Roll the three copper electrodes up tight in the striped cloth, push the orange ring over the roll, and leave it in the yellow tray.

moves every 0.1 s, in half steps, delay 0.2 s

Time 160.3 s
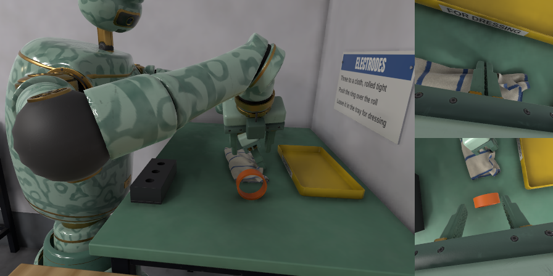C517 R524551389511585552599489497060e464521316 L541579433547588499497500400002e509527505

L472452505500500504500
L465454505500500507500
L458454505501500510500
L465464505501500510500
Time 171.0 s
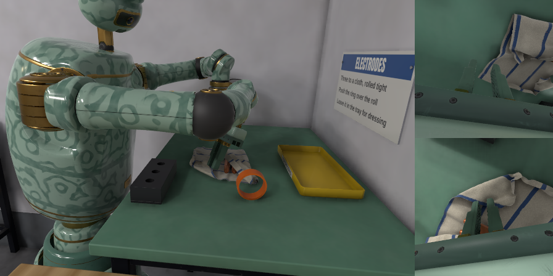C517 R503579428465592479449500586012e500527370 L510563480500600500497500400026e493516550

R453498477
R456498472
R459498467
R462494466500504500503
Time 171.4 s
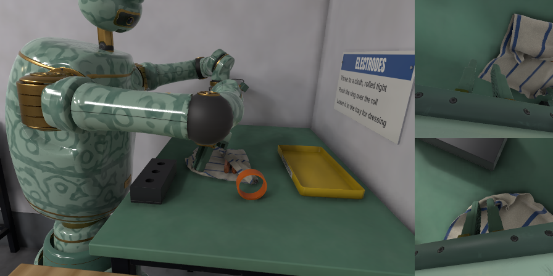C517 R493578424466592480449500586012e499527363 L510563480500600500497500400026e493516550

R479480476502514492500
R496464486506522485500
R502458492508526482500e484478460
R507458492508528479505
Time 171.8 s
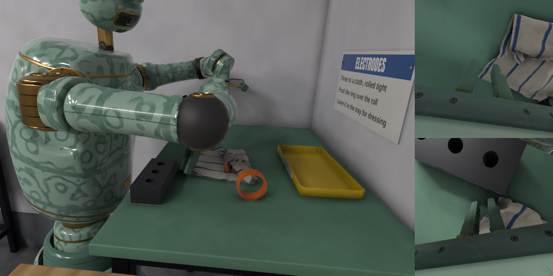C517 R487576418469594484456501590015e496524354 L510563480500600500497500400026e493516550

R516460493508528479500
R530464497507528481503
R560472500504528481500
R587476502502528480500
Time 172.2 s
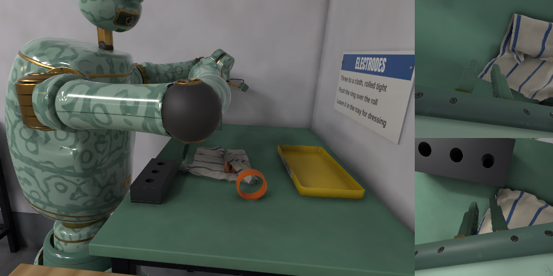C517 R489567416482598495476500597024e492519347 L510563480500600500497500400026e493516550

R597478503500530479500
R591482502502528480500
R555490502501516487500
R516496500500506496503
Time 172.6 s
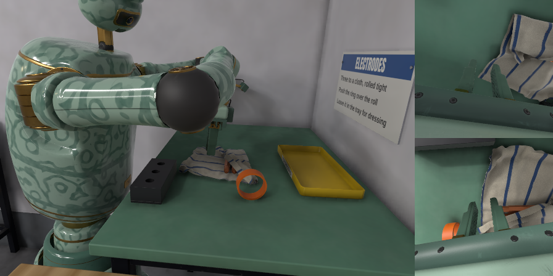C517 R506562416494600499496500600023e493516347 L510563480500600500497500400026e493516550

hold
hold
hold
hold
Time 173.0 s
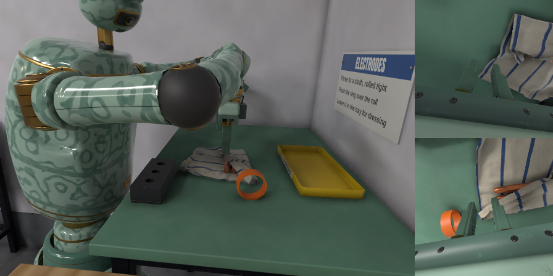C517 R513561417500600500503500600026e493515348 L510563480500600500497500400026e493516550

R517508498500492488500
R534516494500486479500
R539518493501486478500
R540518495502486476497
R538518494502484476500
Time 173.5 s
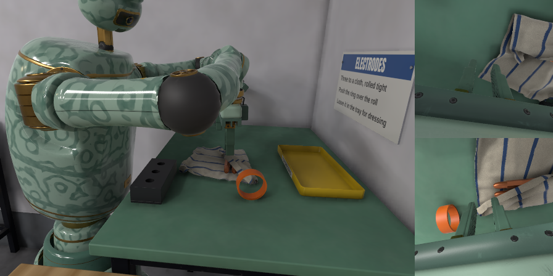C517 R518563416509600501497500600026e493520347 L510563480500600500497500400026e493516550

R535516495501486478500e494546490
R521508496501492487500
R505502499
hold
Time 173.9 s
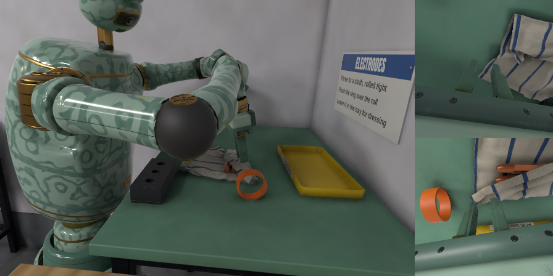C517 R526567415525597504486500599023e492529345 L510563480500600500497500400026e493516550

hold
hold
hold
R503516499498486503500
R507534500499472506500
